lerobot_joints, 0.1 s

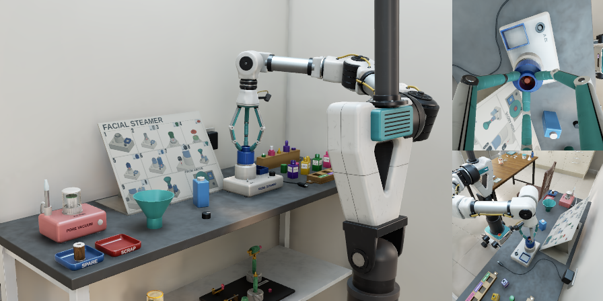R joints 110 38 -101 67 -80 92 71, 666 -221 156, 4 0 -100, -73 68 -3, 29, tips 0 -21 199, 17 10 198, -20 9 198. Torso joints 300. Camera -630 1039 533, 73 -65 -21, -67 -74 0
{"j1.pos": 110.4, "j2.pos": 38.0, "j3.pos": -100.9, "j4.pos": 67.2, "j5.pos": -79.6, "j6.pos": 92.1, "j7.pos": 71.1, "grip.pos": 16, "thumb_x.pos": 0.0, "thumb_y.pos": -20.7, "thumb_z.pos": 199.2, "index_x.pos": 17.2, "index_y.pos": 10.2, "index_z.pos": 198.0, "middle_x.pos": -19.7, "middle_y.pos": 8.6, "middle_z.pos": 198.4, "t1.pos": 299.7}

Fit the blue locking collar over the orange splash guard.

{"j1.pos": 110.9, "j2.pos": 37.6, "j3.pos": -101.9, "j4.pos": 67.4, "j5.pos": -79.1, "j6.pos": 92.0, "j7.pos": 102.8, "grip.pos": 8, "thumb_x.pos": 0.0, "thumb_y.pos": 2.6, "thumb_z.pos": 191.5, "index_x.pos": -12.2, "index_y.pos": -3.4, "index_z.pos": 186.1, "middle_x.pos": 10.2, "middle_y.pos": -7.5, "middle_z.pos": 185.8, "t1.pos": 299.7}
